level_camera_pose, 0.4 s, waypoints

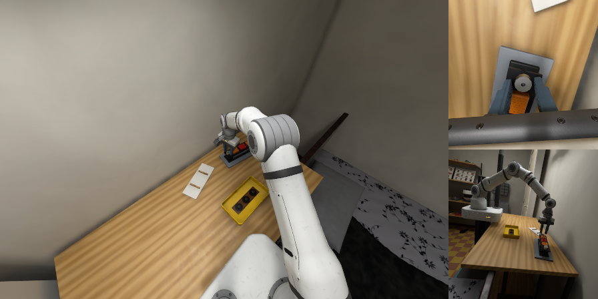R 25 667 548, 1 100 -1, -79 1 61, 32. Base. Head 45 50. Camera 1633, 0 77 64, 100 0 0
R506667387501600499421501561032 B500500500 E500500

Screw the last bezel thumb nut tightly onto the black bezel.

R506667387501600499403501475032
